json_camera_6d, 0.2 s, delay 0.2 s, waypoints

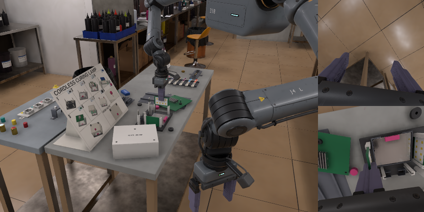R 14 -43 1422, 0 90 44, -31 42 -85, 4. L 136 246 695, 0 90 44, -91 18 -37, 94. Base. Camera 693, 0 -90 -44
{"right": {"position": [0.014, -0.043, 1.422], "rotation": [0.949, 0.139, -0.281, -0.314, 0.418, -0.853], "gripper": 0.004}, "left": {"position": [0.136, 0.246, 0.695], "rotation": [0.414, 0.403, -0.816, -0.910, 0.181, -0.373], "gripper": 0.094}, "base": [0.000, 0.000, 0.000]}

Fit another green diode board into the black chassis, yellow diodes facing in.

{"right": {"position": [0.013, -0.029, 1.429], "rotation": [0.951, 0.137, -0.277, -0.309, 0.423, -0.852], "gripper": 0.000}, "left": {"position": [0.136, 0.246, 0.695], "rotation": [0.414, 0.403, -0.816, -0.910, 0.181, -0.373], "gripper": 0.094}, "base": [0.000, 0.000, 0.000]}
